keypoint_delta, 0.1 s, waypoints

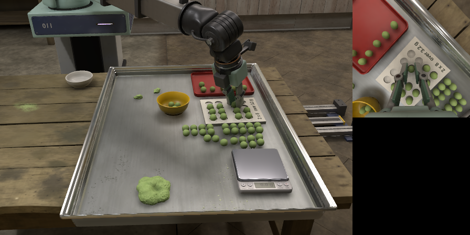R 153 462 820, 23 93 27, 75 0 -66, 16. Camera 494, -1 53 85, 100 2 0

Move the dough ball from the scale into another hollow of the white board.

R500500499496500506505500498
